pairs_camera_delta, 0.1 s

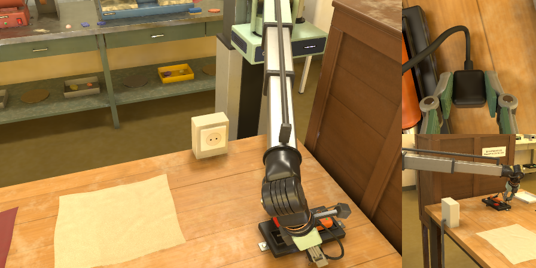R 273 277 808, 48 67 56, 10 60 -80, 35. Camera 750, -1 -80 -60

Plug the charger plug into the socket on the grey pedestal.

position x=-9 y=-32 z=-22 rotation rx=+0.0 ry=+1.2 rz=+2.2 grip=-34
